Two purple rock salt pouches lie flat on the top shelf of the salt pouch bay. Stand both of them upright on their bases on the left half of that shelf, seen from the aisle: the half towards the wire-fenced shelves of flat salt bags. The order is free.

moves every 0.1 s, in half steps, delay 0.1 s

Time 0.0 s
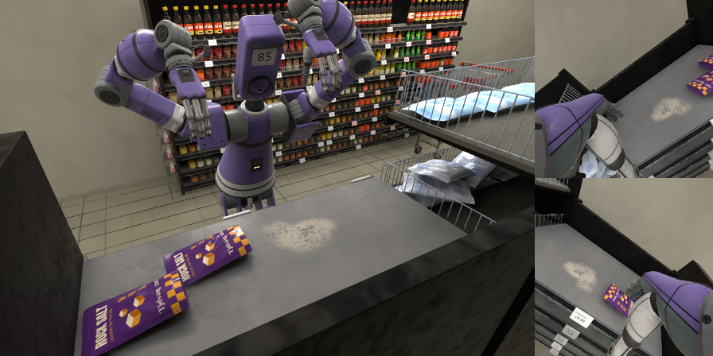C530 R457565434500600500542500409096t515488623i521606624m504606625r487607622e384551482 L533548464500600500458500591096t515512623i521394624m504394625r487393622e577541521

hold
Rt500499499i500502499
Rt500492497i500509496m500505498r500503499
Rt498485492i500513492m500514492r500510495
Rt499480487i500521486m500516488r500514491
Rt499484487i500517486m500515488r500519485
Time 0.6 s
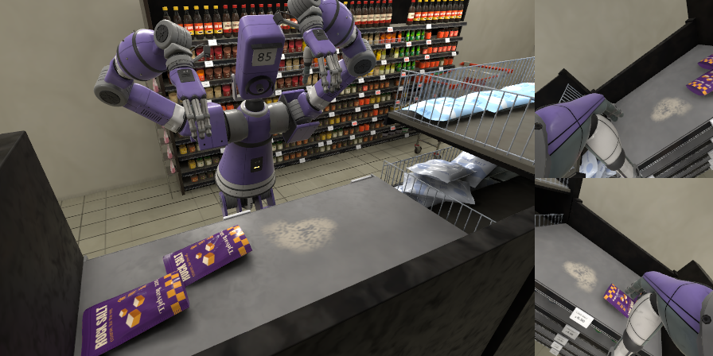C530 R457565434500600500542500409096t515480620i521612621m504612623r487611620e384551482 L533548464500600500458500591096t515512623i521394624m504394625r487393622e577541521

Rm500512490
Rt501496495r500509493
Rr500504497
hold
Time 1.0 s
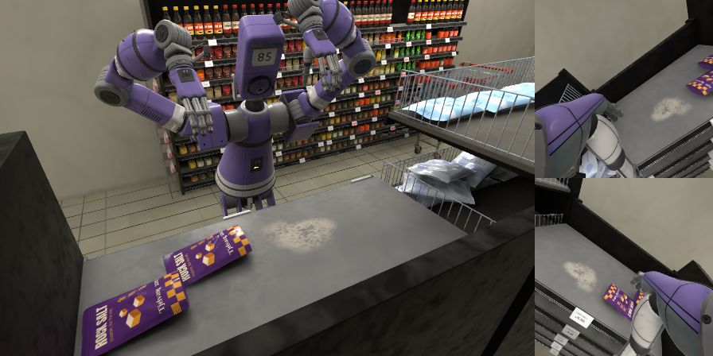C530 R457565434500600500542500409096t514464607i521629608m504629609r487629606e384551482 L533548464500600500458500591096t515512623i521394624m504394625r487393622e576541521

R500500500501500498500
R504502501504502495500
R508504502509504486500
R513504504514508477500e491512503
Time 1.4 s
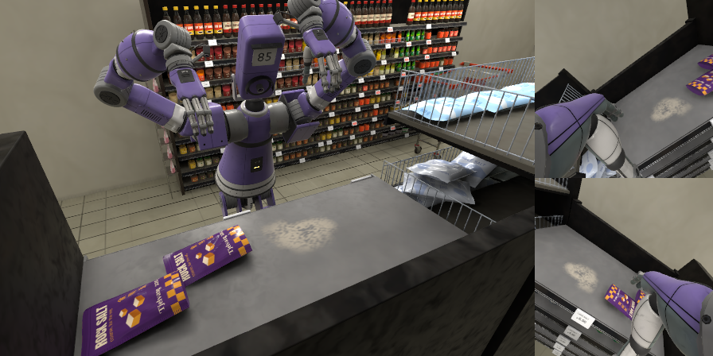C530 R457566434503600502541500409096t515464606i521629607m504630608r487631604e384551482 L533548464500600500458500591096t515512623i521394624m504394625r487393622e576541521

R520504509519510466500e487514506
R525502512524512457500e484520505
R530498512533516450500e479526501
R534490511543520440500e479532500
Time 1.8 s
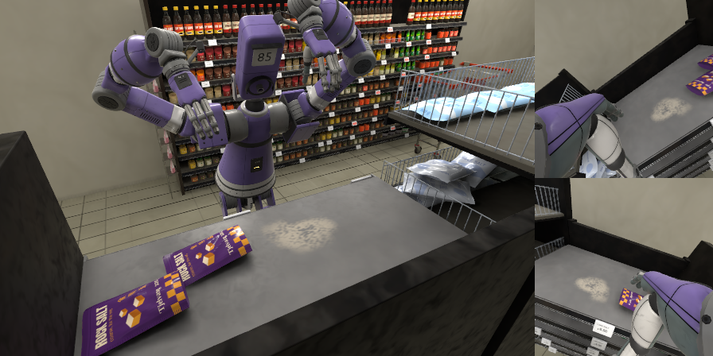C530 R463566437530594516534505406096t515464606i521629607m504630608r487631604e381554483 L533548464500600500458500591096t515512623i521394624m504394625r487393622e576541521

R537480510551524433500e477538499
R534468507562526426500e476546496
R529452501572526420500e477548494
R521442492584526418500e478552491
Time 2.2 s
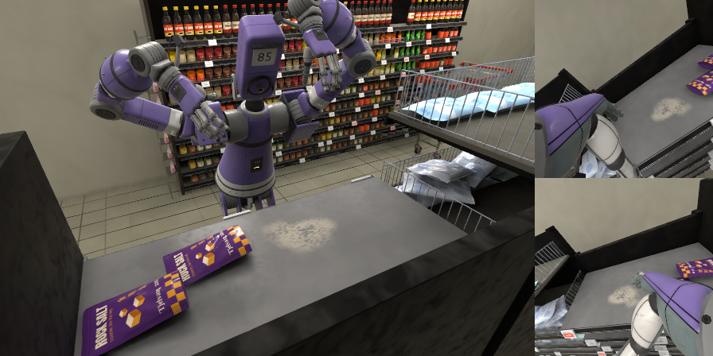C530 R472559440575554538526529408096t515464606i521629607m504630608r487631604e376562483 L533548464500600500458500591096t515512623i521394624m504394625r487393622e576541521

R512434477596526413500e481558487
R498432460606522413500e484560484
R484436438619518413500e488562479
R474448418632512413500e494560475
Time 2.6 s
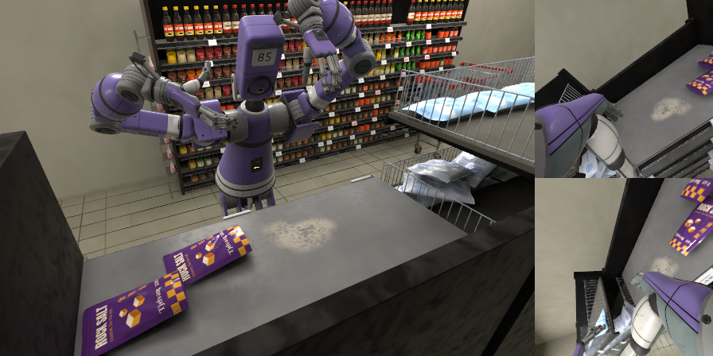C530 R474541433590467530544567441096t515464606i521629607m504630608r487631604e372574480 L533548464500600500458500591096t515512623i521394624m504394625r487393622e577541520

R468474399642504414500e500562468
R470504387645496417500e505560464
R479538377653490417500e509560459
R493564380654486420500
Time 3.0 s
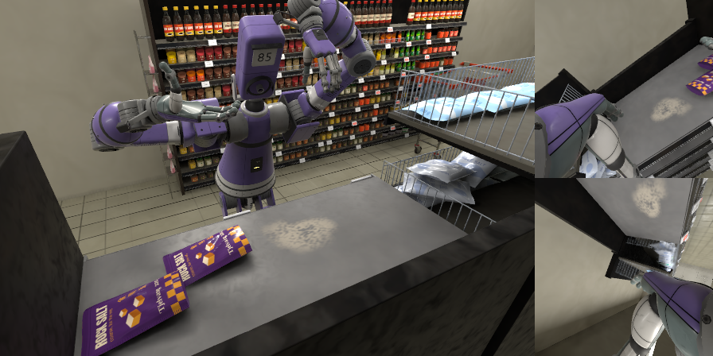C530 R466536408550423460586549512096t515464606i521629607m504630608r487631604e372587474 L533548464500600500458500591096t515512623i521394624m504394625r487393622e576541521

R504568396645488423500
R509554415631492427500
R505528441609498437500e529526455
R501518458595500447500e530514459
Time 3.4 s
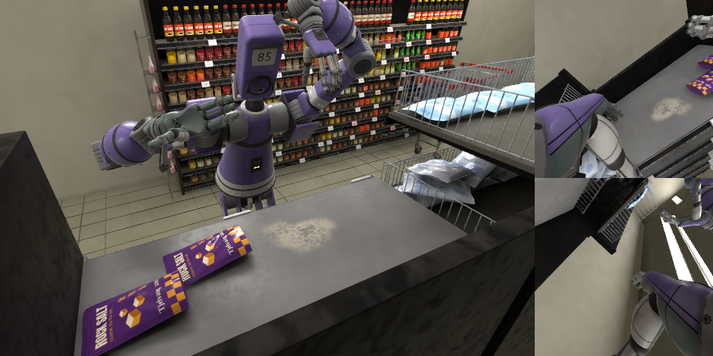C530 R466551384524478406589467531096t515464606i521629607m504630608r487631604e377598463 L533548464500600500458500591096t515512623i521394624m504394625r487393622e577541521

R503526465591504454500e532506460
R509548465593506461500e535504459
R511566468590510468500e533492464
R512580475590512477500e532488466
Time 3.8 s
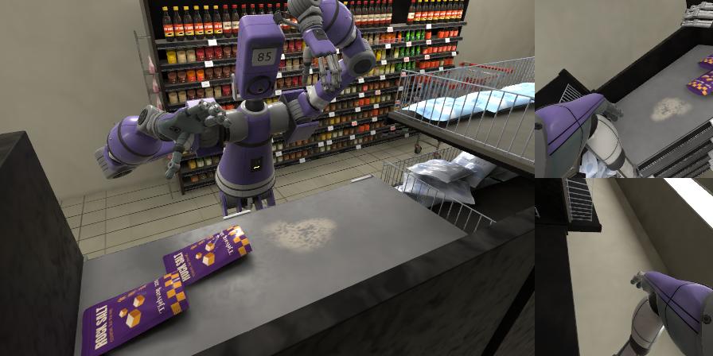C530 R467561377523537410572431490096t515464606i521629607m504630608r487631604e384600454 L533548464500600500458500591096t515512623i521394624m504394625r487393622e576541521

R513578487587516484500e534480467
R513574500578516492500e530476472
R510560514571518496500e526468479
R505554523566518498500e525470481
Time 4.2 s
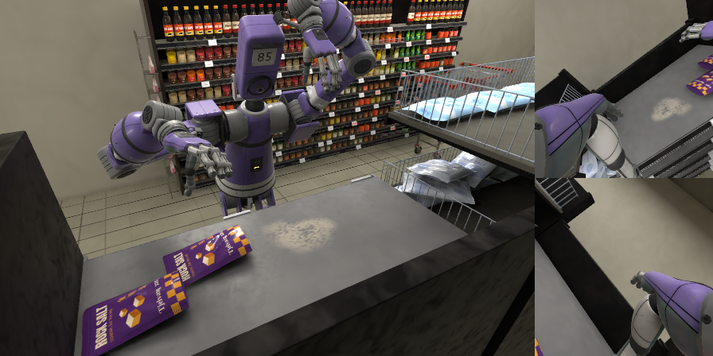C530 R470580376521581446561445442096t515464606i521629607m504630608r487631604e390596448 L533548464500600500458500591096t515512623i521394624m504394625r487393622e576541521

R501540528558520502500e525470483
R499534529551518506500e524472485
R496522530542518507500e521472488
R495516528535516507500e518474491
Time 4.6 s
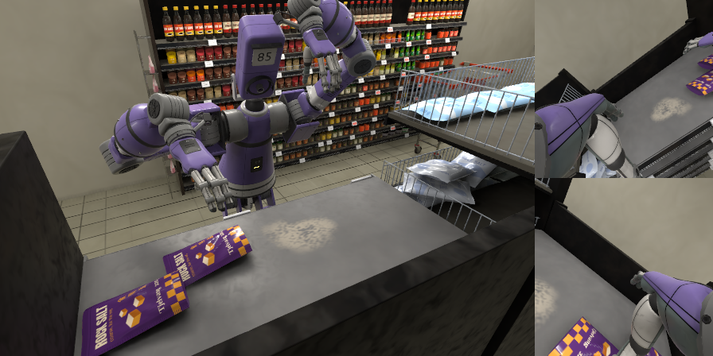C530 R470589383515597481551476417096t515464606i521629607m504630608r487631604e396590444 L533548464500600500458500591096t515512623i521394624m504394625r487393622e576541521

R494512525529514507500e515480492
R493504521523512506500e512480495
R493506515517508506500e507486498
R495500509510504503500
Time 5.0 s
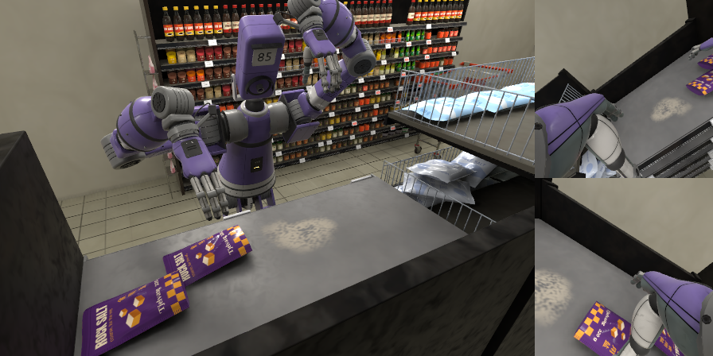C530 R469591389509600501543497410096t515464606i521629607m504630608r487631604e399585443 L533548464500600500458500591096t515512623i521394624m504394625r487393622e576541521

hold
hold
hold
R498518487501502496500t500505505i500495505m500495505r500494505
R494538473503502490500
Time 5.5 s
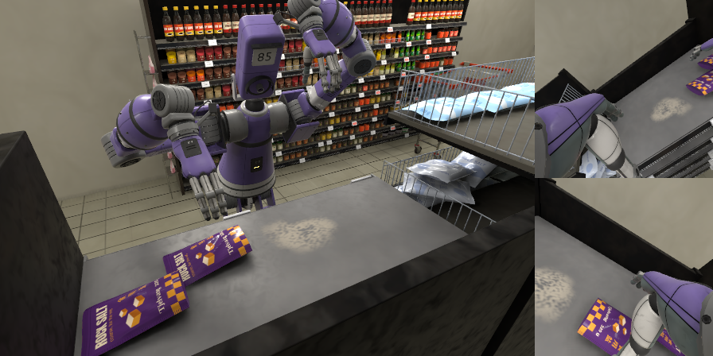C530 R468591390508600503542500409096t515464606i521629607m504630608r487631604e399584443 L533548464500600500458500591096t515512623i521394624m504394625r487393622e577541521

R491554463502500486500i500494505m500495504r500495505
R488564460503500484500t500503503m500496503r500497503
R489566463502500486500
R493558468502502488500t500501501i500498501m500499500
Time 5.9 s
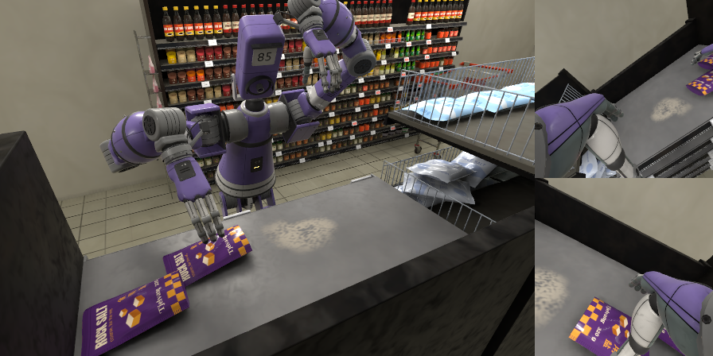C530 R467602383517598506541498409096t515469611i521623613m504624613r487625610e396590444 L533548464500600500458500591096t515512623i521394624m504394625r487393622e577541521

R496548480501502492500t500502501i500496502m500498501r500499500
R497536491499500496500t500500499i500499500m500500501
R499520497t500502501i500499501m500499501
R500506500t500500501i500502499m500501500
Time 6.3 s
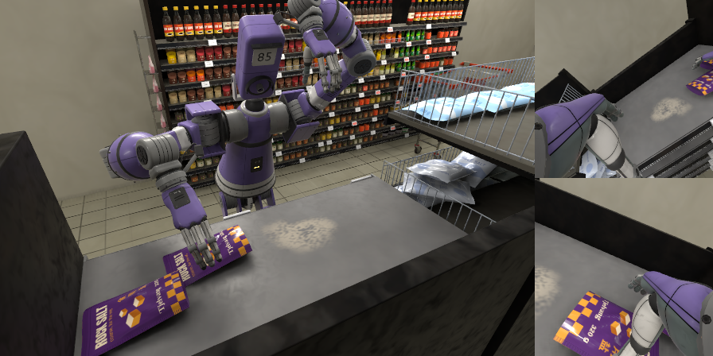C530 R466613378523597506540496409096t515471613i521620615m504622615r487623611e393595445 L533548464500600500458500591096t515512623i521394624m504394625r487393622e577541521

hold
Rt500499500
R500502500
R499518502t500500499
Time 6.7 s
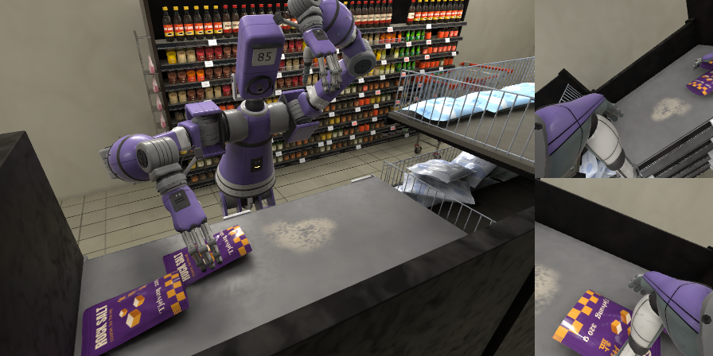C530 R466614378523597506540496409096t515471614i521622614m504623615r487623611e393595446 L533548464500600500458500591096t515512623i521394624m504394625r487393622e576541521

R499536504500498500500
R499542504
R499540504
R501532503
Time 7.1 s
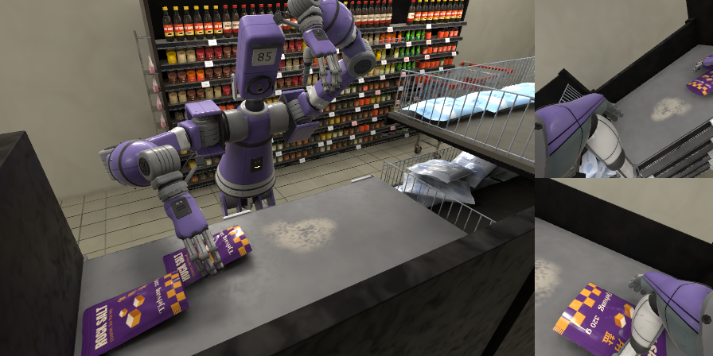C530 R466620379523597506541496409096t515471613i521622614m504623615r487623611e392597447 L533548464500600500458500591096t515512623i521394624m504394625r487393622e577541521

R500520500
R500512500
hold
hold
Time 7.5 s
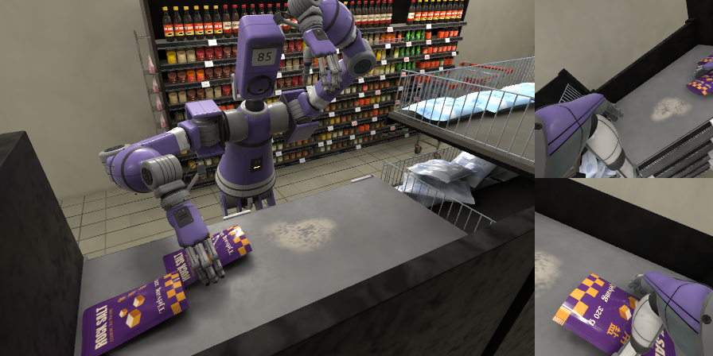C530 R466625379523597506541496409096t515471613i521622614m504623615r487623611e391598448 L533548464500600500458500591096t515512623i521394624m504394625r487393622e577541521

hold
Rt500504502i500494504m500493504r500495504
Rt500508506i500489508m500488508r500489508
Rt500509506i500488508m500487508r500488508
Ri500488507m500488506r500488507
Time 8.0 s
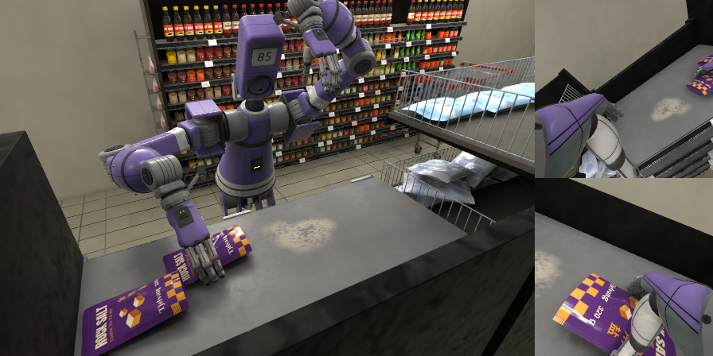C530 R466625379523597506541496409096t515477617i521615619m504615621r487616617e391598448 L533548464500600500458500591096t515512623i521394624m504394625r487393622e577541521

Rt500504502i500487505m500487503r500488504
Rt500505503i500487503m500488502r500488502
Rt500507503i500490501m500490501r500488500
Rt500510504i500490500m500489501r500488500
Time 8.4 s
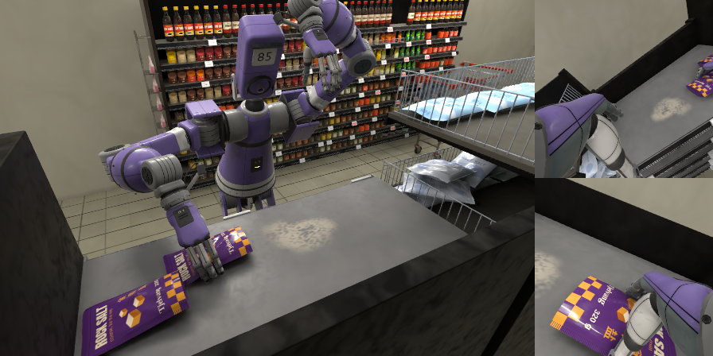C530 R466624379524597506541496409096t515483621i521599625m504602625r488601622e391598448 L533548464500600500458500591096t515512623i521394624m504394625r487393622e576541521

Rt500514503i500488500m500487500r500488500
Ri500487500m500487500r500487500
Rt500499499i500494500m500488500r500489500
Rt500496499i500494500m500495500r500494500
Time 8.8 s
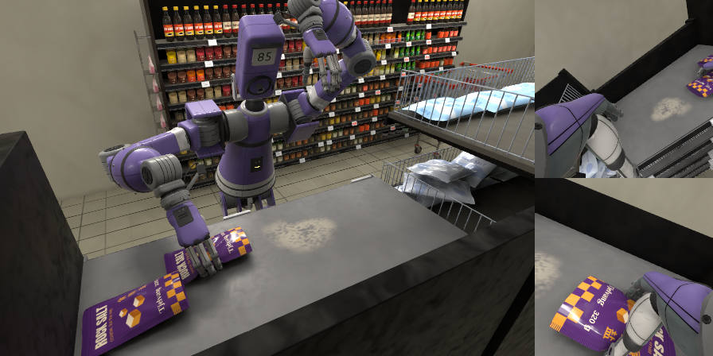C530 R466624379524597506541495409082t516492623i521588625m504589625r488589621e391598448 L533548464500600500458500591096t515512623i521394624m504394625r487393622e577541521

Ri500494500m500495500r500494500
Rt499517503m500498500r500494500
Rt500536504i500487500m500493500
Rt501551499i500478497m500489498
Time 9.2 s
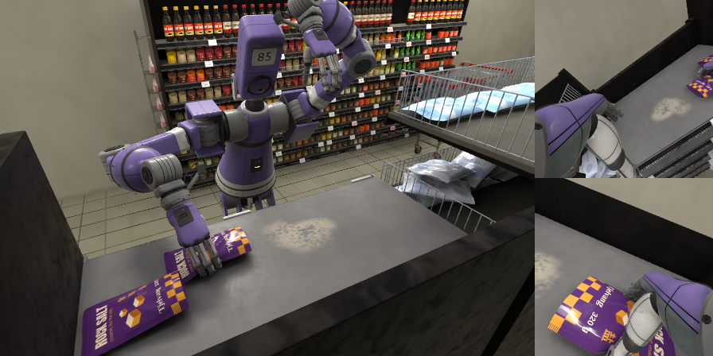C530 R466624379524597505541495409078t516492623i521584625m505585625r487586621e391598448 L534548464500600500458500591096t515512623i521394624m504394625r487393622e577541521

Rt502551494i500475496m500487498r500493500
Rt501547491i500478495m500488498r500492500
Rt501538489i499479495m500488498r500489500
Rt501527491i499478495m500486498r500485501
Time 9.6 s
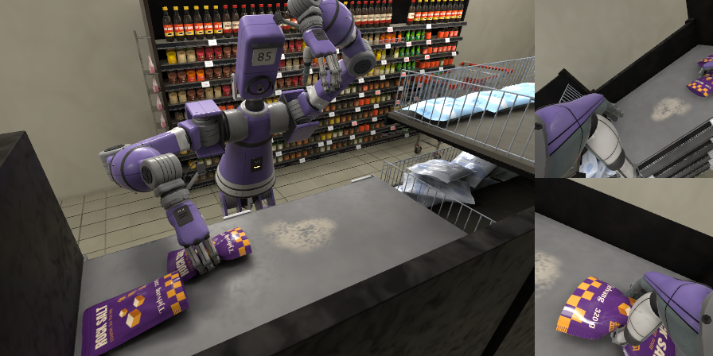C530 R466624379523597506541496409033t516524624i521571624m505573623r488581621e391598447 L533548464500600500458500591096t515512623i521394624m504394625r487393622e577541521

R501502503500498500500t501514496i500483498m500490500r500483501
R501496504495494503500t500504499i500489499m500494501r500483500
R504486506490490505500t500502500i500492500r500486499e497490503
R507472504483488507500t499503499r500496499
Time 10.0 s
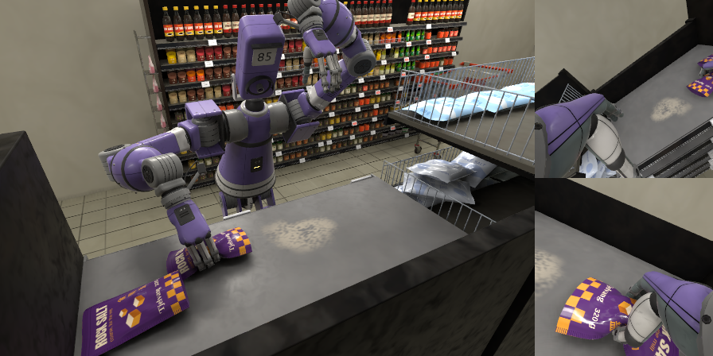C530 R466624379522598504544494411027t516522624i520566625m505563624r487566623e391598448 L533548464500600500458500591096t515512623i521394624m504394625r487393622e577541521

R515460507476484509500t499505499i500493499m500499500r500497499
R526454511473480512500t499506500i500494499r500497499
R545444517468476515500t500506500i500495499m500500501r500498499
R566440524465474516500t500507500
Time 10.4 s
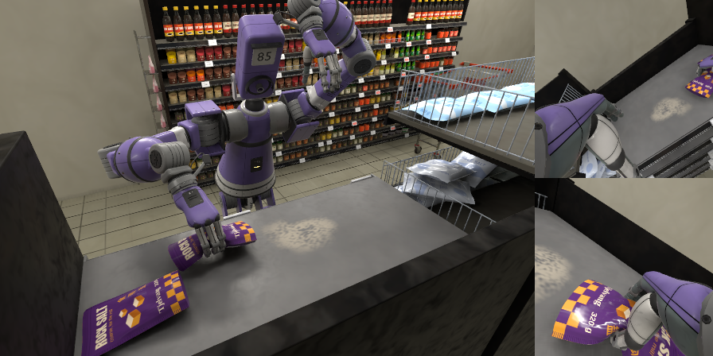C530 R470615381514598488556482419035t515514624i520566626m504563625r487565622e391596448 L533548464500600500458500591096t515512623i521394624m504394625r487393622e577541521

R583442529465474516500t500508499i500496499
R593438532463474515500t500508499r500499500e547478467
R593444532463474515500t500507499e550476468
R596450535463474515500e561474467
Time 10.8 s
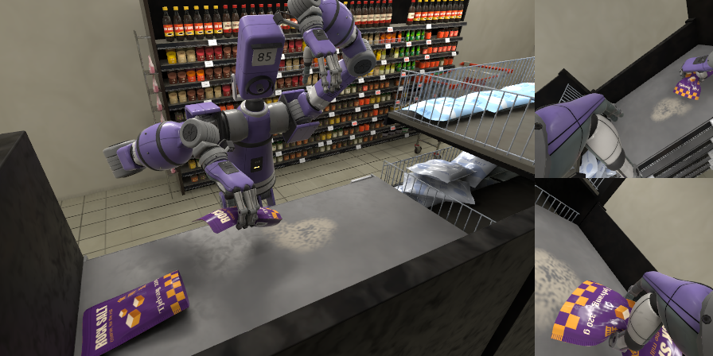C530 R488602386507593463574470439037t515513624i521567626m504563625r487565622e399592442 L534548464500600500458500591096t515512623i521394624m504394625r487393622e576541521

R598460536463474515500t500508500
R602476535463474515500t500508500
R608486537463474515500
R610492536463474517500e580486475
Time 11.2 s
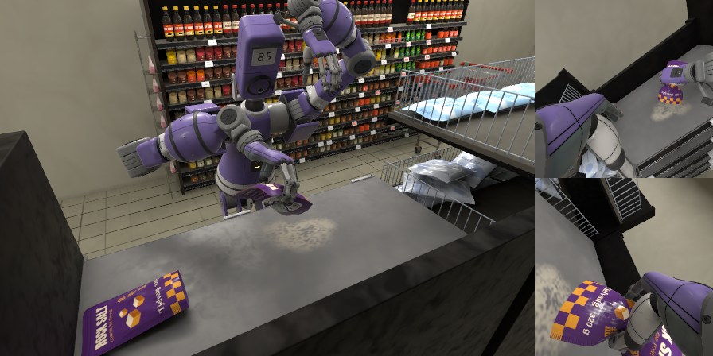C530 R510594392506580440587467464038t516511625i521567626m504563625r487565622e413588435 L533548464500600500458500591096t515512623i521394624m504394625r487393622e576541521

R608494537463474517500e578482481
R610494538463472515500
R608498537463472515500
R608504535462472515500
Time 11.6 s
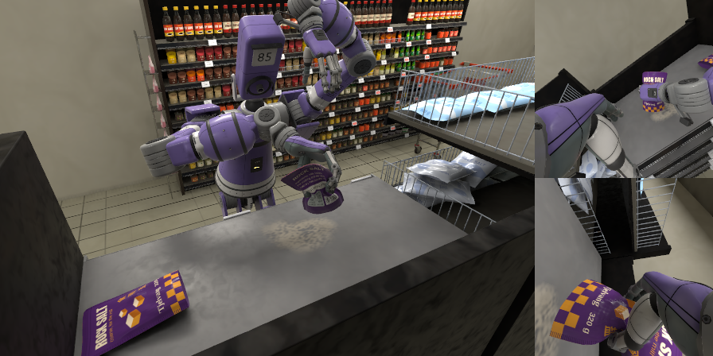C530 R534593399511562422596472491038t516511625i521567626m504563625r487565622e430585430 L533548464500600500458500591096t515512623i521394624m504394625r487393622e576541521

R606512535463474515500
R605516534463474515500e583498504
R601518533463474515500e575496508
R587520529468478513500e566502509
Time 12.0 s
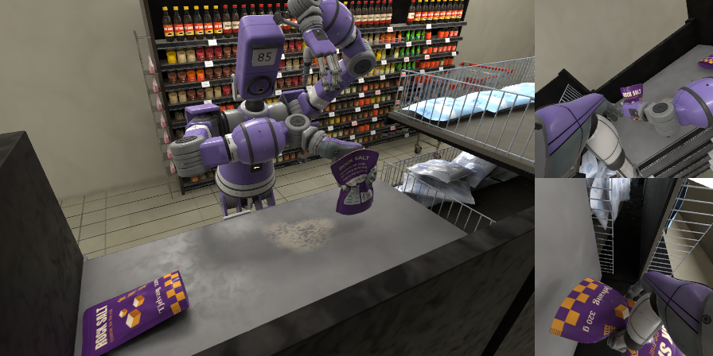C530 R557594406521540411598485516038t517512625i521567626m504563625r487565622e449585430 L534548464500600500458500591096t515512623i521394624m504394625r487393622e576541521

R572524524475480511500e554506509
R551524517480484508500
R536520512485488506500
R523520507490492505500
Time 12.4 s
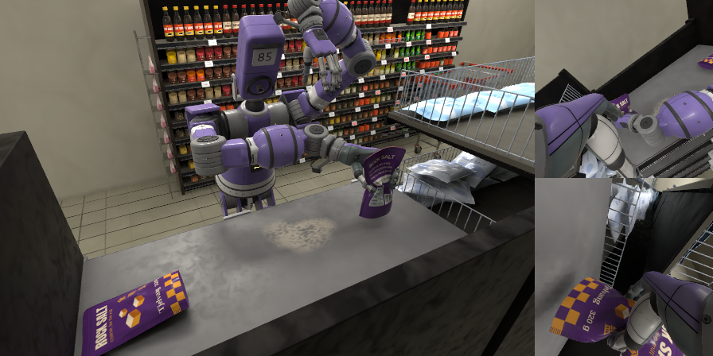C530 R572599411530525408595497531038t517512625i521567626m504563625r487565622e461586432 L534548464500600500458500591096t515512623i521394624m504394625r487393622e576541521

R511512504
hold
R500500500500500500500
hold
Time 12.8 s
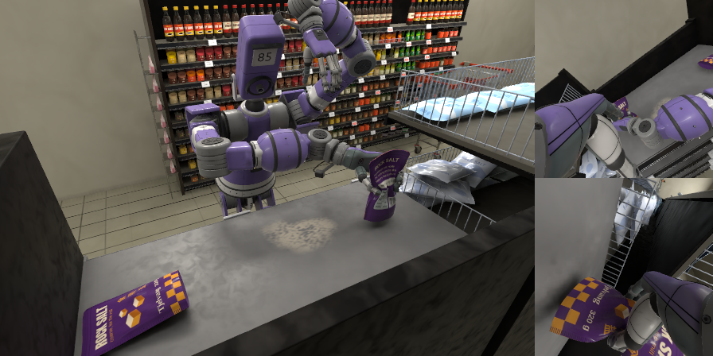C530 R575601412532523408594500533038t517512625i521567626m504563625r487565622e464587432 L534548464500600500458500591096t515512623i521394624m504394625r487393622e576541521

hold
hold
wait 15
R500500500
R500506500
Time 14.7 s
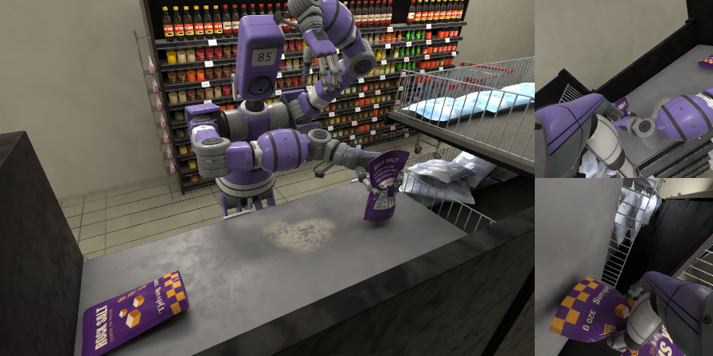C530 R575601412532523408594500533038t517512625i521567626m504563625r487565622e464587432 L534548464500600500458500591096t515512623i521394624m504394625r487393622e576541521

R500510500
R499510502
R499510502
R498510499
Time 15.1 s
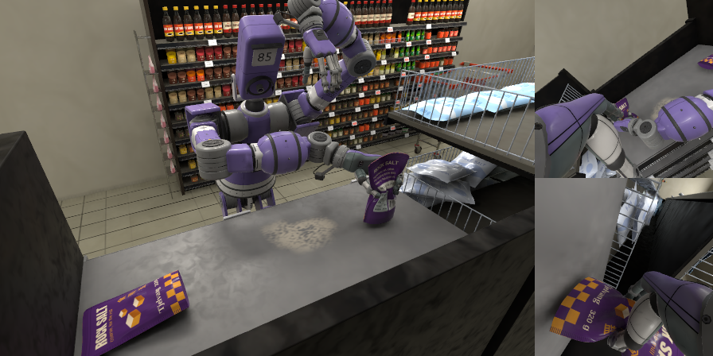C530 R575603412532523408594500533038t517512625i521567626m504563625r487565622e464589432 L534548464500600500458500591096t515512623i521394624m504394625r487393622e576541521

R498510499
R500510500
R499512502
R499510502
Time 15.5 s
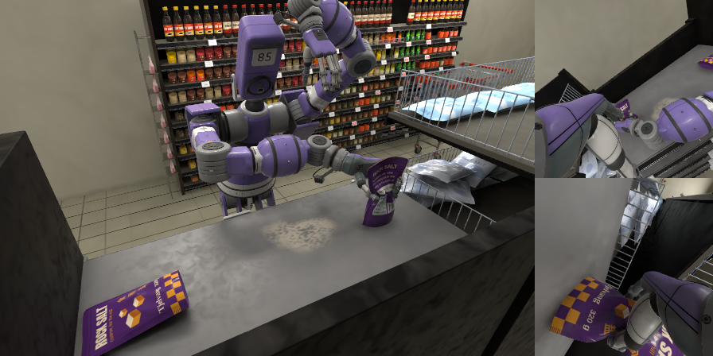C530 R575606411532523408594500533038t517512625i521567626m504563625r487565622e464591432 L533548464500600500458500591096t515512623i521394624m504394625r487393622e576541521

R500512500
R500498500
hold
hold
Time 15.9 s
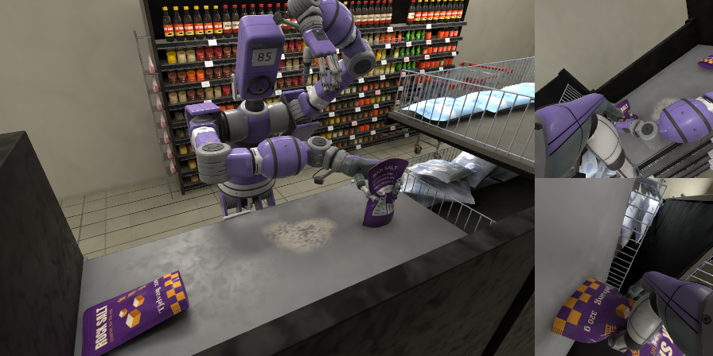C530 R575606412532523408594500533037t516512625i520566626m504563625r487565622e464592432 L533548464500600500458500591096t515512623i521394624m504394625r487393622e576541521

hold
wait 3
Rt499506500i501499500m499502500r500501500
Rt498491500i501516500m499519501r500518501
Rt497472496i501538496m499541498r500542496
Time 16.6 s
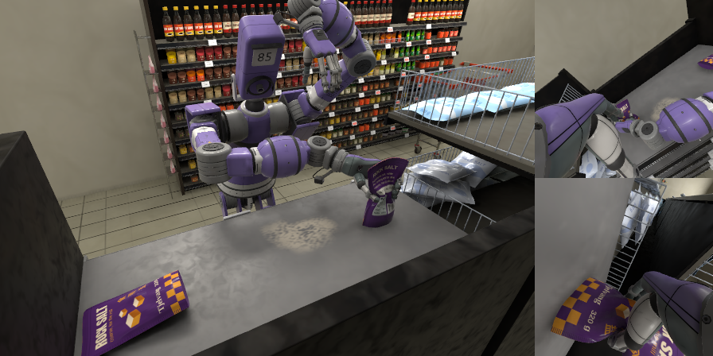C530 R575606411532523408594500533038t516512625i521567626m504564625r487566622e464591432 L534548464500600500458500591096t515512623i521394624m504394625r487393622e576541521

Rt499463490i500546490m500548492r501550489
Rt500472490m501539488r501536489
Rt499485492i500520491
Rt499494496r500506497
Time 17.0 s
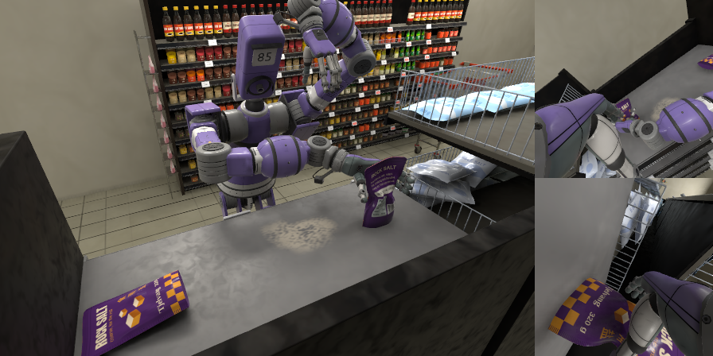C530 R575606412532523408594500533096t515477617i521614618m504614619r487617614e464591432 L533548464500600500458500591096t515512623i521394624m504394625r487393622e576541521

Rt501498498
hold
hold
hold
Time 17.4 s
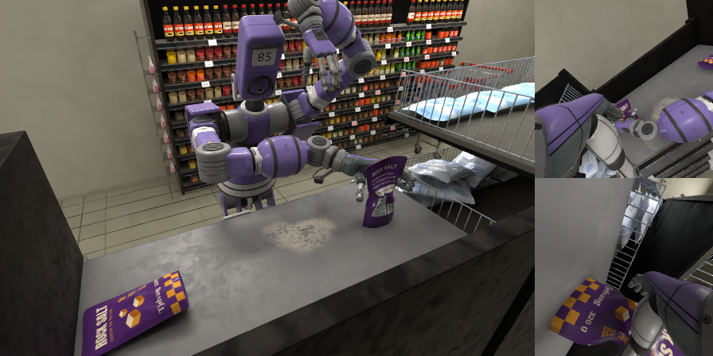C530 R575606412532523408594500533096t515472614i522622614m504622615r487623611e464591432 L533548464500600500458500591096t515512623i521394624m504394625r487393622e576541521

hold
hold
R488494523503502499500
R475486551508506496500
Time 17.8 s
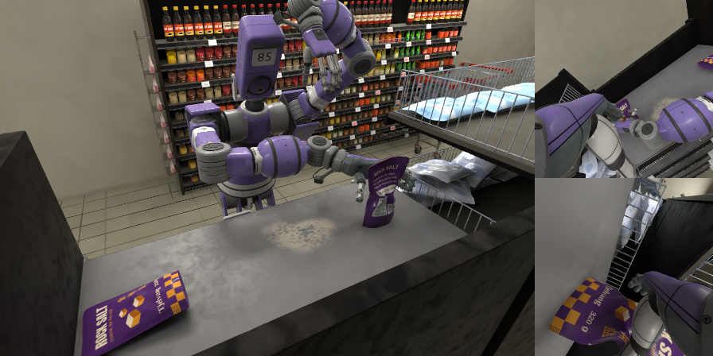C530 R575606412532523408594500533096t515472613i522622614m504622615r487623611e464591432 L533548464500600500458500591096t515512623i521394624m504394625r487393622e576541521

R462476572513510494500
R450474576517512493500e494484500
R426474545523518488500e470486494
R405476509530522485500e443494488
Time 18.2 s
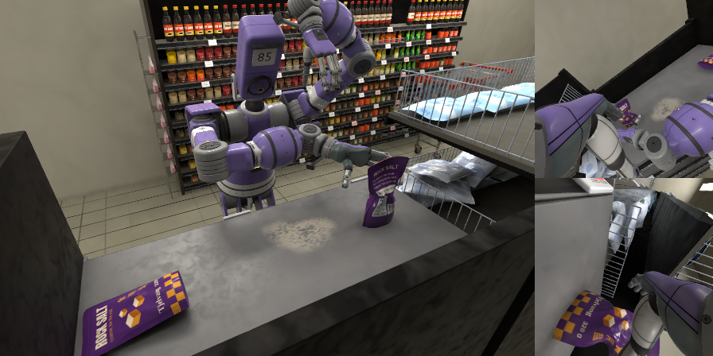C530 R567602425528529409596493527096t515471613i522622614m504622615r487623611e462589431 L533548464500600500458500591096t515512623i521394624m504394625r487393622e576541521

R395482472533524483500e420504487
R393486448532526485500e405510488
R392484437532526485500e399508494
R395490436535524484500e396510502
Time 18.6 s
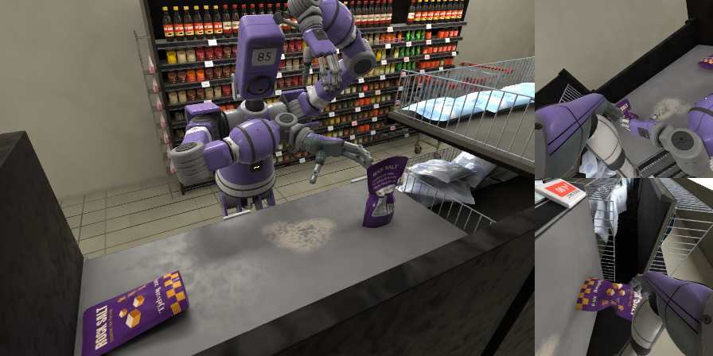C530 R545598422518547413597478508096t515471613i522622614m504623615r487623611e446590429 L533548464500600500458500591096t515512623i521394624m504394625r487393622e576541521

R397486437533524483500
R397486437532524485500
R397490437532524485500
R393490434532524485500
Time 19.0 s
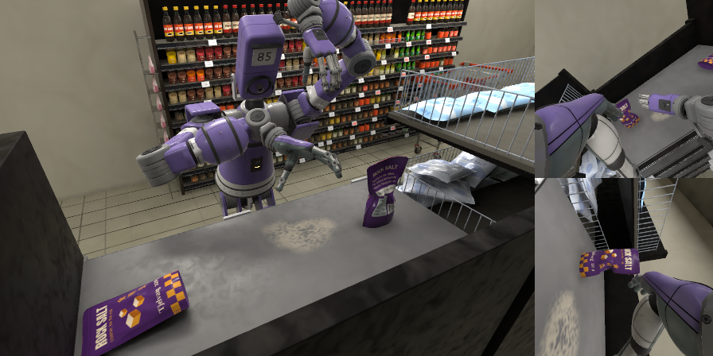C530 R522596409510565425593467484096t515471613i522622614m504623615r487623611e424592431 L533548464500600500458500591096t515512623i521394624m504394625r487393622e577541521

R397496429530522485500e415502533
R401502423530522485500
R407508423528522486500
R410512420527520488500
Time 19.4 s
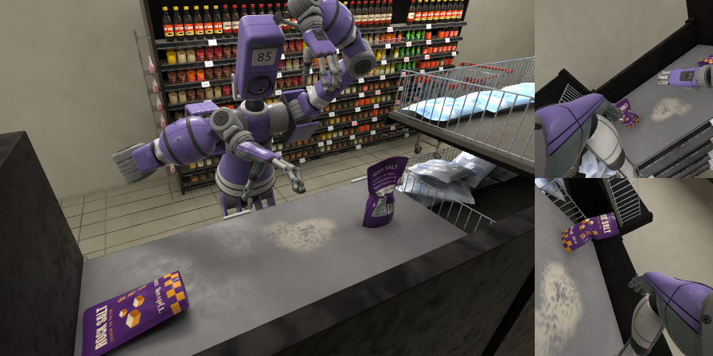C530 R499596394507580441584463460096t515471613i522622614m504623615r487623611e405593438 L533548464500600500458500591096t515512623i521394624m504394625r487393622e577541521

R407514417528520486500
R405516416528522486500
R407516419527522488500
R409516418527520488500e492496506
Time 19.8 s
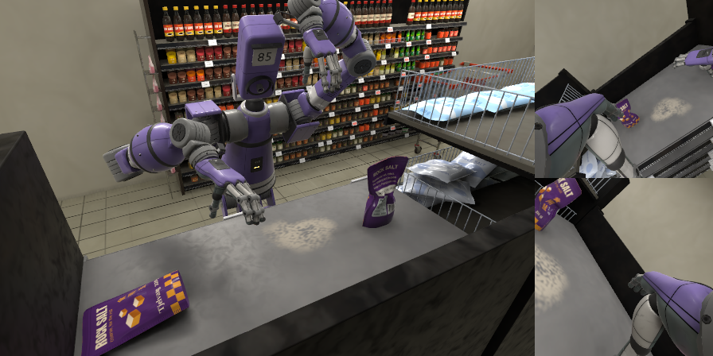C530 R479599377508590458573466440096t515471613i522622614m504623615r487623611e397596443 L533548464500600500458500591096t515512623i521394624m504394625r487393622e577541521

R408516415526520485500e497494501
R405516416526520485500
R407518419528522486500
R412522421527522488500
